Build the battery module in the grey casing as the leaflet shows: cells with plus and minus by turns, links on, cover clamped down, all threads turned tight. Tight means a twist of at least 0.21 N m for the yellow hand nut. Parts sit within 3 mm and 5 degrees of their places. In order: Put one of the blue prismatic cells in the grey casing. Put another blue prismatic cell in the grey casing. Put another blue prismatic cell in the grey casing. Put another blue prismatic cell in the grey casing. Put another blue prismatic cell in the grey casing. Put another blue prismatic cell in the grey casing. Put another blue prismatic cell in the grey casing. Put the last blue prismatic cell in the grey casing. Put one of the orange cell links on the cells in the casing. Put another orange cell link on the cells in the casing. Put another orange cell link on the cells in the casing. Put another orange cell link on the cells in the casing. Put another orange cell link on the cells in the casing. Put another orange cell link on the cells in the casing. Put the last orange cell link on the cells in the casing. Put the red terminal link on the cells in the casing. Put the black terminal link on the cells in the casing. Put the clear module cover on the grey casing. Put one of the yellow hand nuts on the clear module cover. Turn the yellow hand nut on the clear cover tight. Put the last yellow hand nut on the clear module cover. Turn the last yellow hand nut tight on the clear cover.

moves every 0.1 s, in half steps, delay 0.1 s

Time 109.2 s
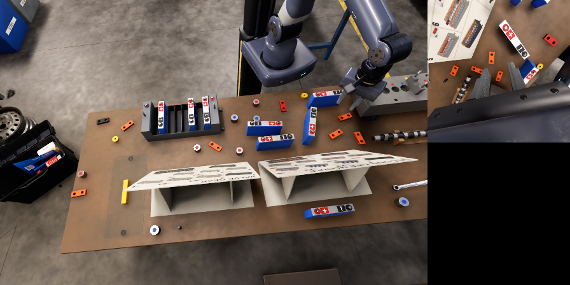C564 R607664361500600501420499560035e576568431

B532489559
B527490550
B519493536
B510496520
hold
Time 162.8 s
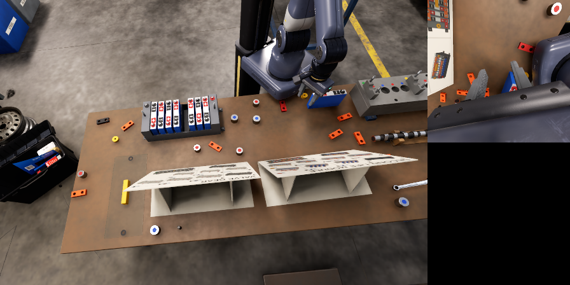C564 R581679381499600501442499582046e569563443

R605514528499534498500
R599520543500536497500
R585526561500536497500
R573532572500534497500
R563538575500532497500
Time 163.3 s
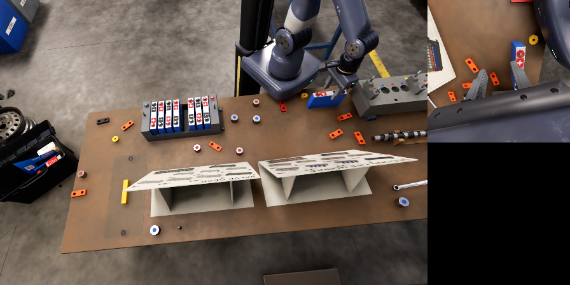C564 R607684393499600500473500596046e572563439

R554542570500530497500
R538542549500522497500
R522534526502512499500
R510522510
hold
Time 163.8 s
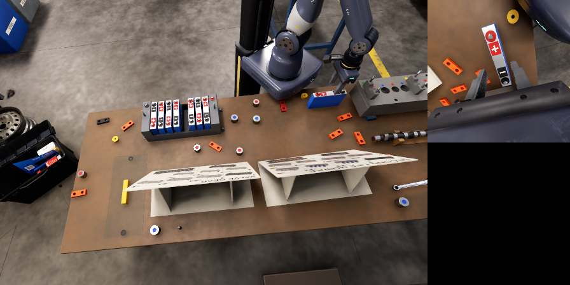C564 R617694407499600500492500600046e579564435

hold
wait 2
R498500501
R497500500
R497500500
hold
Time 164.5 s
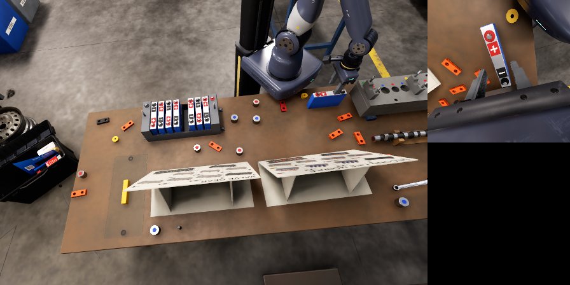C564 R617694407500600500492500600046e581564434

hold
R497512500
R497524500
R499534498
R499540498
R497534500
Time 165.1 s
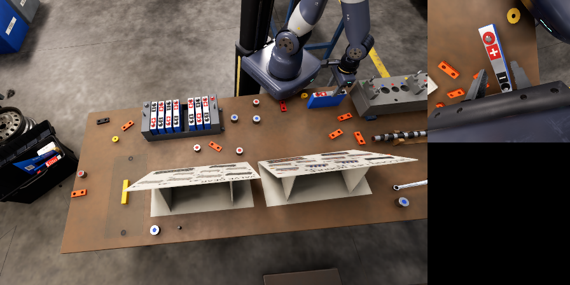C564 R617701407500600500492500600046e585566430

R497522500499500498500
hold
R500502500
hold
hold
R499498498500500500460
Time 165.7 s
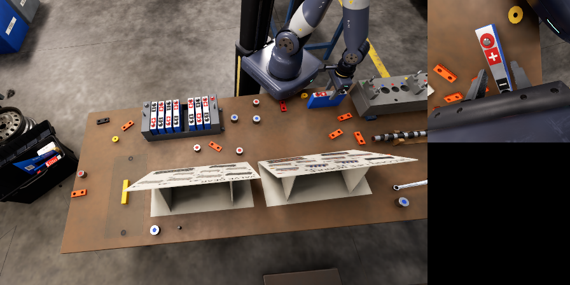C564 R617705407501600500492500600046e591568426

R497498500500500500460
R498500501500500500460
R500500500500500500466
hold
hold
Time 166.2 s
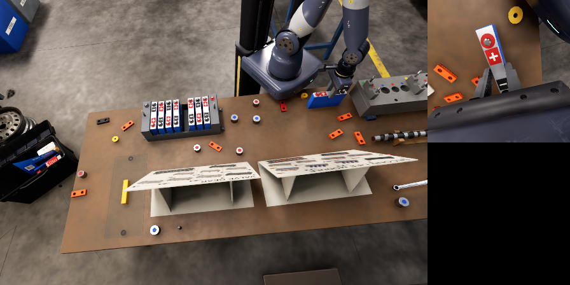C564 R617705407500600500492500600026e591567426

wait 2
R499486498
R495468494500498500500
R484446482500494500500
R474424470500488500500
R465416458499484498500
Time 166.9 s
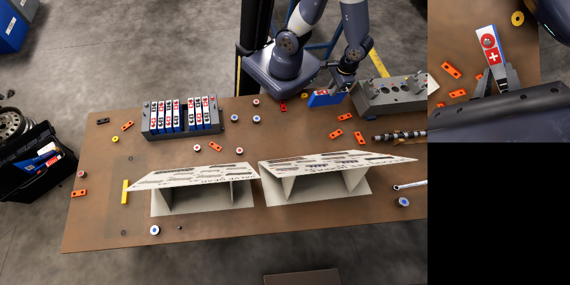C564 R615697404500600501489499599026e584565430

R460418448499482498500
R455418441498478501500
R452418441498476501500
R448422442499476498500
R443426446499476498500
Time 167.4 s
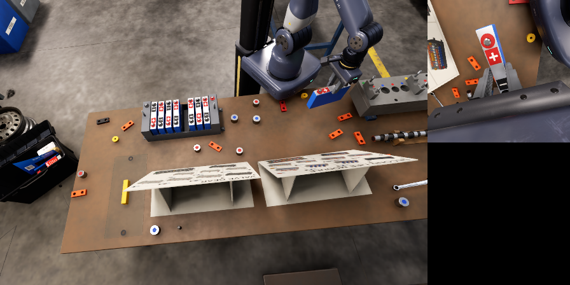C564 R605677391500600500472500596026e568563445

R432432451498474501500
R420444461498474501500
R407456471498472501500
R398470482498472501500
R395484495500472500500
